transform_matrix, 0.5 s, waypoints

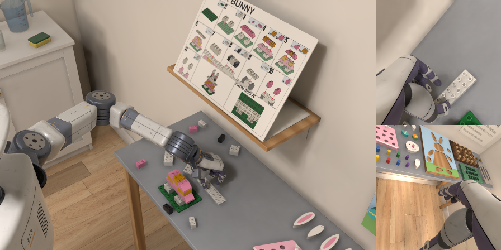R 444 -238 1027, 0 0 -100, 100 0 0, 96, tips 15 -12 123, 21 106 124, 4 106 125, -13 107 122, -28 104 102. L 584 331 839, 0 0 -100, -97 -26 0, 19, tips 15 -23 124, 15 -70 126, 6 -44 74, -10 -40 66, -21 -39 60. Base. Camera 449 -612 1944, 4 75 -66, 100 -6 0
right matrix: 0.000 1.000 0.000 0.444 1.000 0.000 0.000 -0.238 0.000 0.000 -1.000 1.027; gripper: 0.096; thumb: 0.015 -0.012 0.123; index: 0.021 0.106 0.124; middle: 0.004 0.106 0.125; ring: -0.013 0.107 0.122; little: -0.028 0.104 0.102
left matrix: 0.260 -0.966 0.000 0.584 -0.966 -0.260 -0.001 0.331 0.000 0.000 -1.000 0.839; gripper: 0.019; thumb: 0.015 -0.023 0.124; index: 0.015 -0.070 0.126; middle: 0.006 -0.044 0.074; ring: -0.010 -0.040 0.066; little: -0.021 -0.039 0.060
base: 0.000 0.000 0.000

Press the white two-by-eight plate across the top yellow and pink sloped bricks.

left matrix: 0.261 -0.965 0.000 0.583 -0.965 -0.261 0.000 0.330 0.000 0.001 -1.000 0.829; gripper: 0.007; thumb: 0.015 -0.030 0.124; index: 0.016 -0.058 0.126
